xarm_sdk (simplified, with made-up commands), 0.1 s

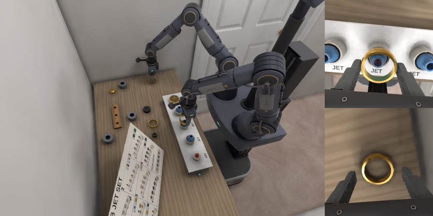R 458 -415 858, 0 0 -100, -20 -98 0, 75. L 380 37 959, 0 0 -100, 1 -100 0, 58. Base. Camera 648 570 1812, -16 -59 -79, -97 25 0
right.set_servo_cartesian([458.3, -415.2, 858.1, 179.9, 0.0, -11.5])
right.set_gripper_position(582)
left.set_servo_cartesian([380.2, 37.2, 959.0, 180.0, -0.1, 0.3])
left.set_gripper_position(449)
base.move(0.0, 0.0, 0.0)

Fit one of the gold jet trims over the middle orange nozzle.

right.set_servo_cartesian([458.4, -415.1, 858.2, 179.9, 0.0, -11.4])
right.set_gripper_position(579)
left.set_servo_cartesian([379.8, 37.4, 957.7, 180.0, 0.2, 0.1])
left.set_gripper_position(375)
base.move(-0.2, 0.0, 0.0)
